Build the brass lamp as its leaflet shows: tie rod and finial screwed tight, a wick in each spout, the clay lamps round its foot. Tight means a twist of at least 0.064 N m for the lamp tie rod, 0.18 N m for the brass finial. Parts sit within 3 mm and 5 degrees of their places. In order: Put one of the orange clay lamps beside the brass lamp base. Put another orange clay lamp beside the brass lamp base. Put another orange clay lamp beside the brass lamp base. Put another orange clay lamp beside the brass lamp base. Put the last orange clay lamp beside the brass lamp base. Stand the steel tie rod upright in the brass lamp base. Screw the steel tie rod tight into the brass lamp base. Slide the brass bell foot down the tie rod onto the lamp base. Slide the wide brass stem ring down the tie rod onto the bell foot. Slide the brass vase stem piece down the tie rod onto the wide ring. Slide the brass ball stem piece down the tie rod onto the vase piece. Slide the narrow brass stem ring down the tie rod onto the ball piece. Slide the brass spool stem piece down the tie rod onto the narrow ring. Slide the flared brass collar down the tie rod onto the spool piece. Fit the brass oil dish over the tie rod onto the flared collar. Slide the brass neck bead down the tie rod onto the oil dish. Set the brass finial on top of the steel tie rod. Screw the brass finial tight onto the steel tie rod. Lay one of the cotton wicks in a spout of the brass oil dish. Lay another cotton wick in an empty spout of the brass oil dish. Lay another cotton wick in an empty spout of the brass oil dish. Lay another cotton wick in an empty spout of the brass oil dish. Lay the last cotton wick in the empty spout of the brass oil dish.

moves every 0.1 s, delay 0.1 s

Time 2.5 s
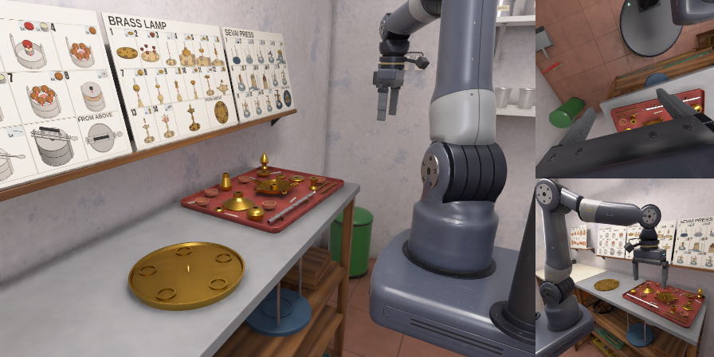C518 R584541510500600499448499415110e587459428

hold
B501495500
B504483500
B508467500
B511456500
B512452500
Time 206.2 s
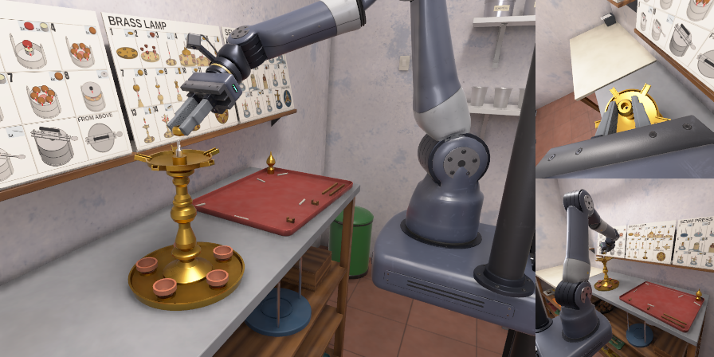C518 R459534414448562441425500566026e565462439

R501515500
R501514501
R502511501
R501506501
hold
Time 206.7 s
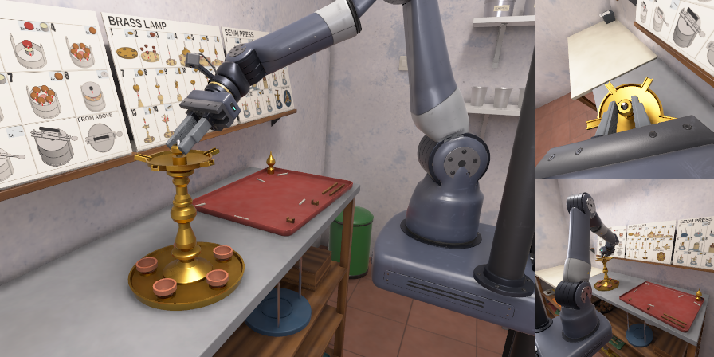C518 R459541414448562441425500566026e563463439

hold
hold
R501499501500500500516
hold
hold
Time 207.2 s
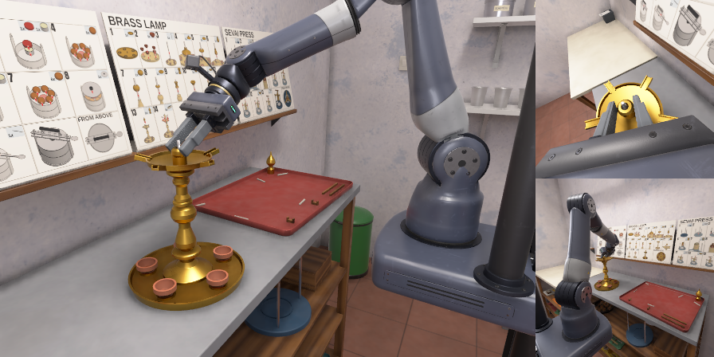C518 R458542414448562441425500566035e562463439

R501500500
R503497503
R507491507
R513486517500501500500
R519483530500503500500
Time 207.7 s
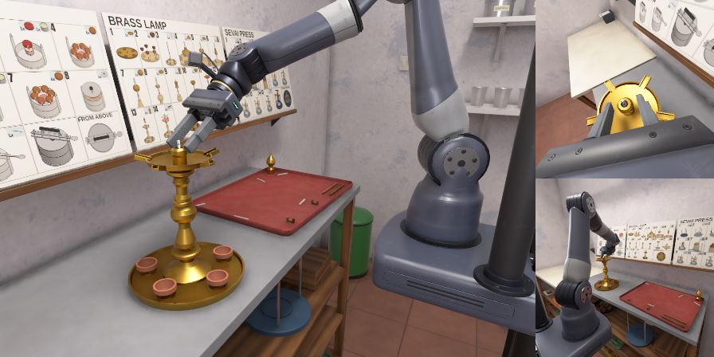C518 R461538418448562441425500566042e566462440

R521489543500506500509
R518501552501510500500
R515511557501513499500
R514516561501515499500
R513517560501515499500
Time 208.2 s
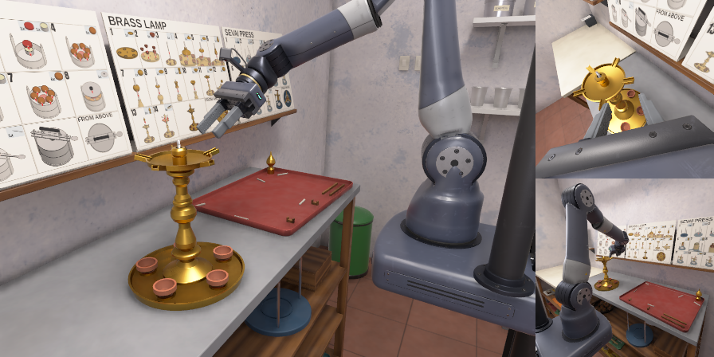C518 R470539443439562451437500578051e574459443

R513517560501515499500
R514518562501515499500
R514518561501515499500
R514518562501515499500
R514517561501515498500
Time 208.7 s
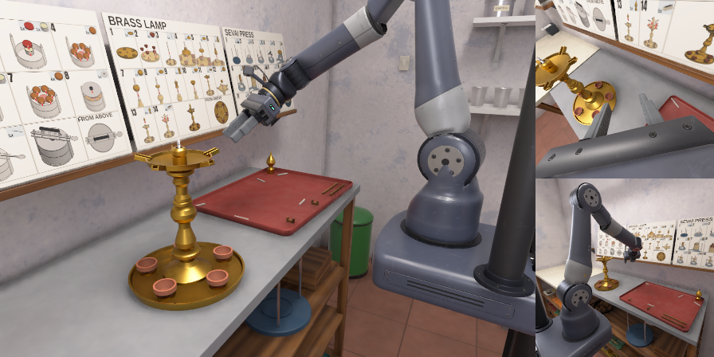C518 R478549479428564472464500593051e574461453

R514517561500515498500
R514517562500515499500
R514517561501515499500
R515517562501515499500
R516517562501515499500
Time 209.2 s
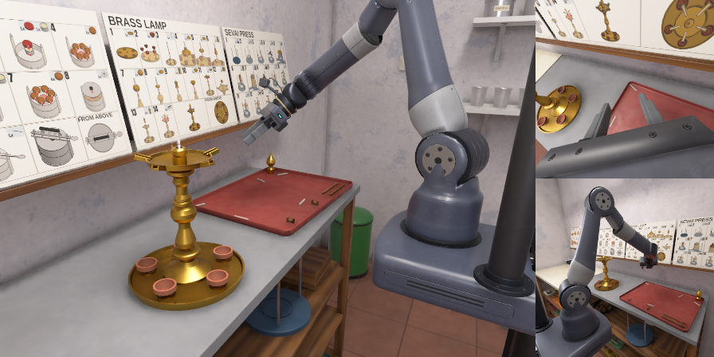C518 R486559512425566493491500600051e571465466

R515516562500515499500
R515516561500515499500
R515517560501515499500
R516517561501516498500
R515516560500515498500
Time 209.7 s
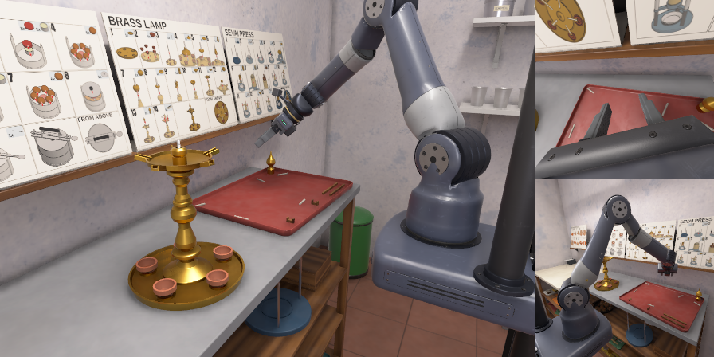C518 R493567543427567511516500599051e569472478

R516516561500515499500
R516516561500516499500
R516515558500515499500
R515515555500514499500
R513512546500512500500
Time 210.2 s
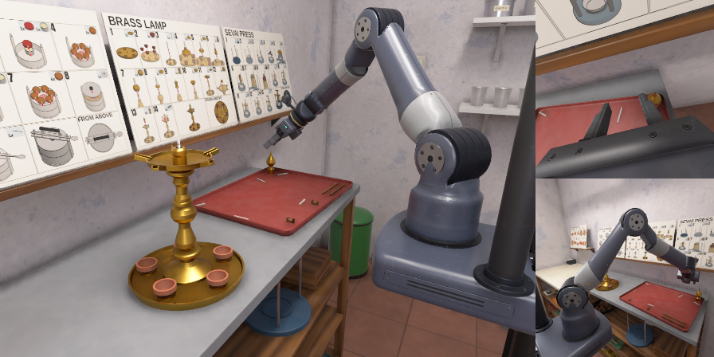C518 R503577579436569532545501589051e569486497

R508507530501508500500
R504503517501504500500
R501501506
R501500500500501500500
hold
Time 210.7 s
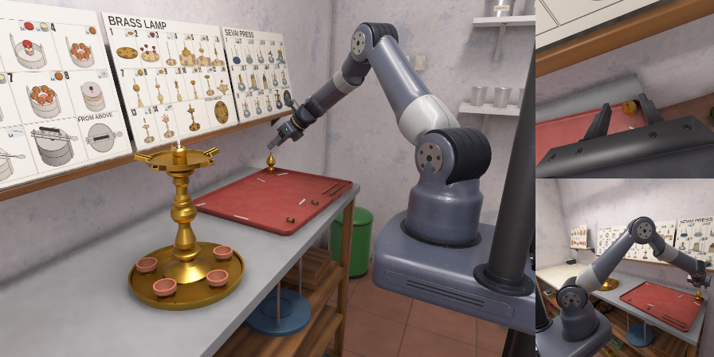C518 R506580588438569537552501586051e568491501

hold
R497505500
R495513501
R493521503
R493525505
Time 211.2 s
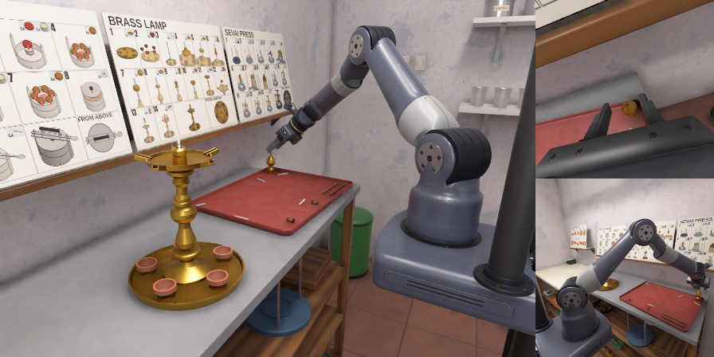C518 R503586589438569537552501585051e567494503

R495525503
R498521501
R500517500
R501513500
R501507499
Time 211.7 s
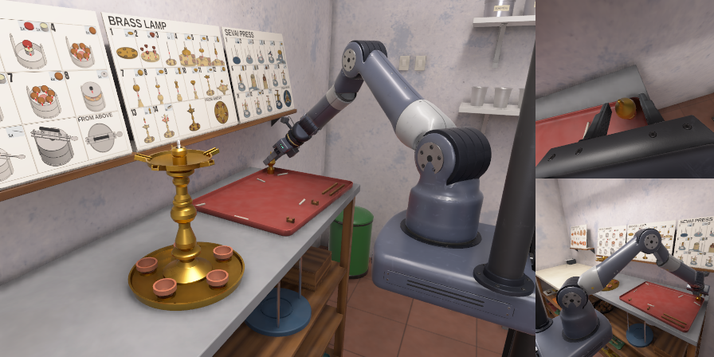C518 R502596590438569537552500586051e564501507

hold
hold
R501498499500500500460
R501498499500500500460
R501499500500500500460
R500499500501500500467
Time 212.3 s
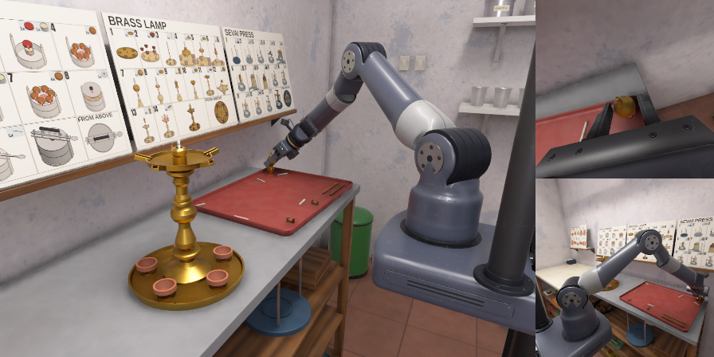C518 R502597589438569537552501585037e564502508

hold
R500499499500500500500
hold
hold
hold
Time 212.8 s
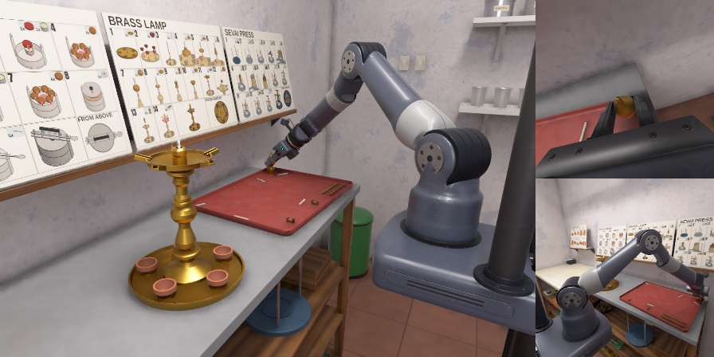C518 R502597590439569537552500585035e564502508

hold
hold
R500499498
hold
R500499498
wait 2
R500491498500499500500
R499482495500498500500
R496469485500495500500
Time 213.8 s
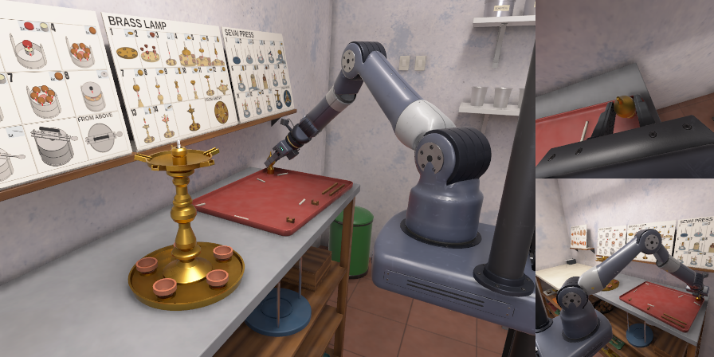C518 R502595589438570537551500586035e564500506

R493462471500490500500
R489464456500485500500
R485471445500481500500
R484476442500479500500
R484475439500478501500
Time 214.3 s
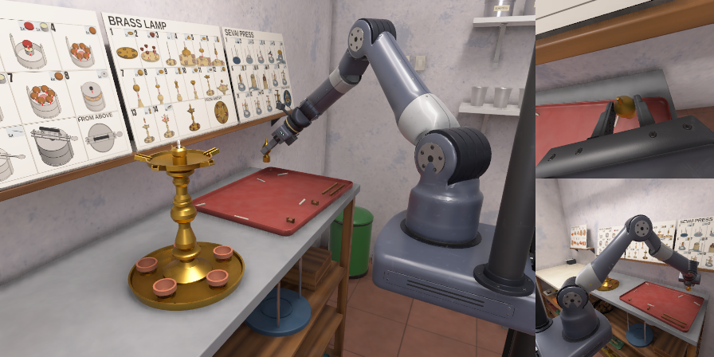C518 R497580571432570523532500595035e566487497

R484475440500479501500
R485475440500479500500
R485476440500478500500
R485476440500478500500
R486476441500478500500
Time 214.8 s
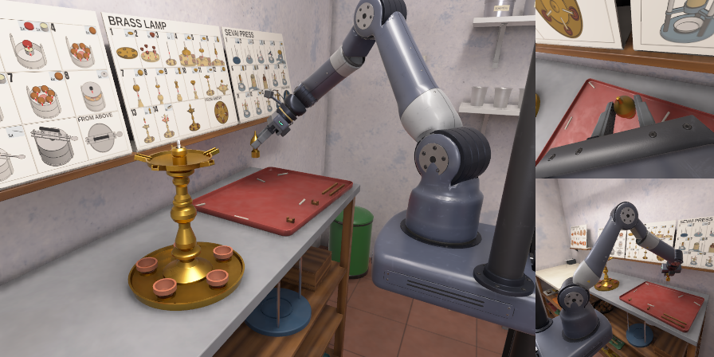C518 R487566536429570492489500599035e566475481

R487475440500478500500
R487475440500479500500
R487475440499479501500
R487475441499478501500
R488475441500478500500
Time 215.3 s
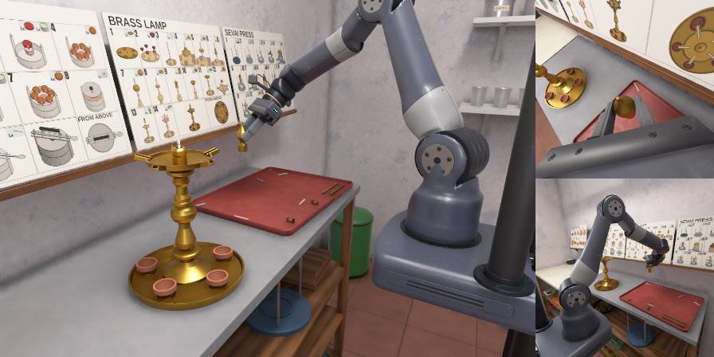C518 R480555507436570467454500589035e565469471

R488476441500478500500
R488475442499479500500
R488475442499479500500
R488475441500478501500
R489475442500478501500
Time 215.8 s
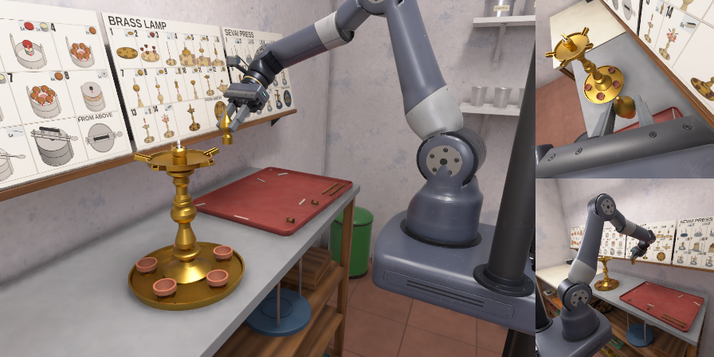C518 R473542475455570445423501564035e562467460

R489475442499479501500
R488477441499479500500
R488479442499478500500
R488482441500477500500
R489485441500477501500
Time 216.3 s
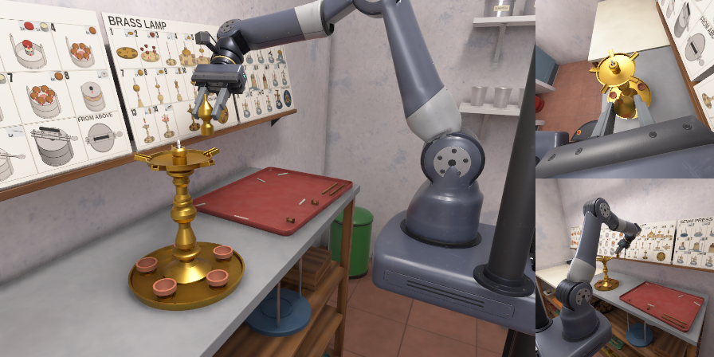C518 R466530444480570431404500529035e554468452

R490488443499479501500
R491491450499481500500
R493494463499486500500
R496497478499491500500
R500497490
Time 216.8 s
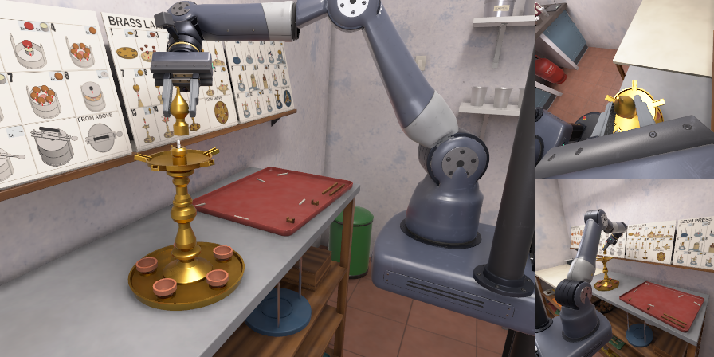C518 R460525414507570429400500490035e539477443

hold
hold
R501499501
hold
hold
R502498501
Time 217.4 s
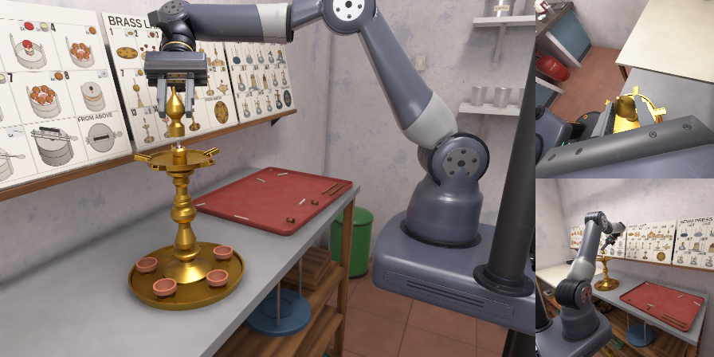C518 R460525413509570429401500488035e539477443

R503498502
hold
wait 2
R501499500
R501501501
R501502501
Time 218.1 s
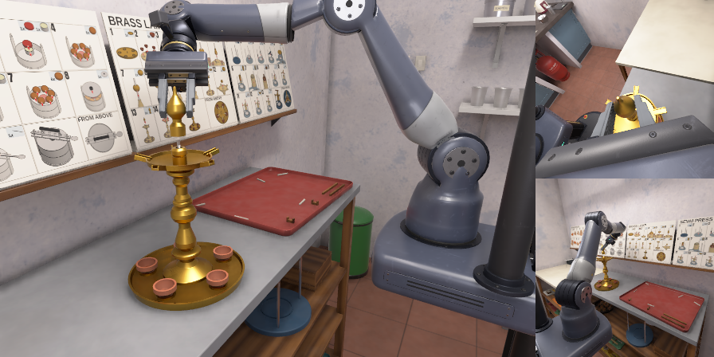C518 R460525413509570429401500488035e539477443

R502502501
R502502501
R501502501
R501503501
R502504500
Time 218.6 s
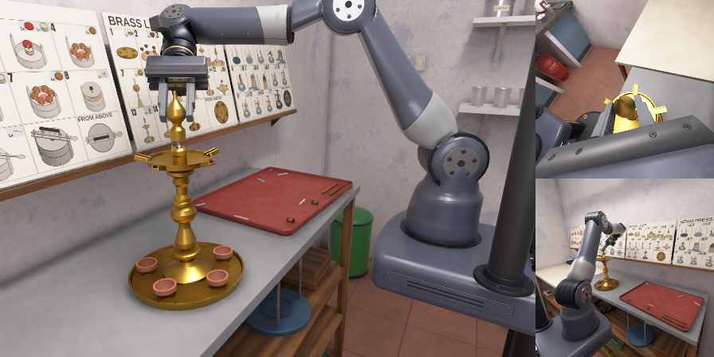C518 R460527413509570429401500488035e539477443

R502504500
R502504500
R501504501
R501503501
R502498500
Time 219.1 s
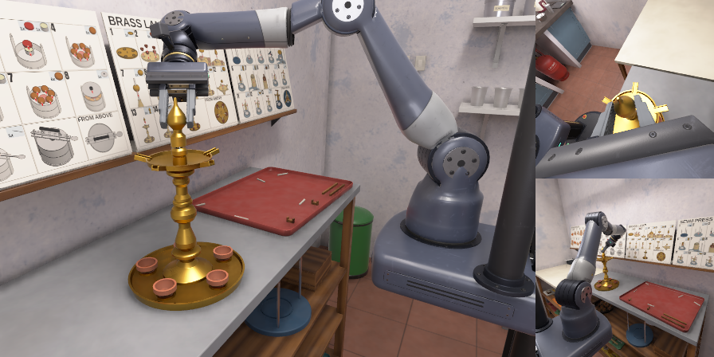C518 R460530413509569428401500488035e538477443

hold
hold
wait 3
R501499500500499500517
hold
hold
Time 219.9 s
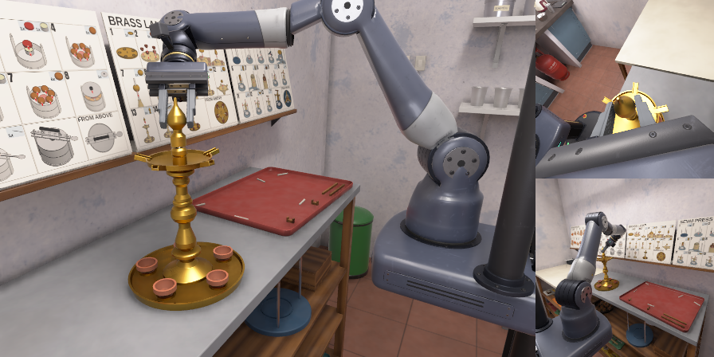C518 R460530413509569429401500488041e538477443

hold
hold
hold
R502499501502498501500
R502500502506492502500
R502500502512482504500
